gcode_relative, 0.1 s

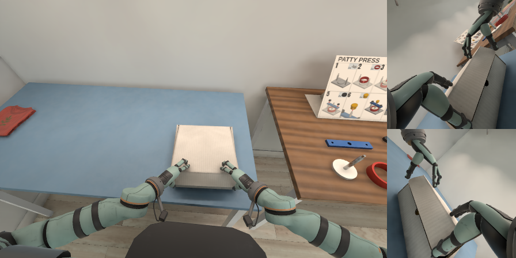R 339 -99 121, 37 28 -88, 70 54 47, 75, tips 13 -5 105, 18 79 106, 3 87 105. L 332 77 122, 39 -26 -88, -74 47 -47, 78, tips 13 6 104, 18 -83 106, 3 -87 105. Base. Head 5 50. Camera 75 6 715, 63 6 -78, 9 -100 0

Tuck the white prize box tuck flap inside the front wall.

T1 G91 G1 X0.7 Y0.5 Z0.1 A0.0 B-0.2 C0.0 S69.8
T1 M100 (thumb) 0.1 2.4 0.6
T1 M100 (index) -0.1 -1.8 0.2
T1 M100 (middle) 0.0 -2.4 0.0
T2 G91 G1 X0.8 Y-0.3 Z0.2 A0.0 B0.0 C0.0 S69.3
T2 M100 (thumb) 0.0 7.9 -1.8
T2 M100 (index) -0.1 -3.2 -1.2
T2 M100 (middle) 0.0 2.6 0.0
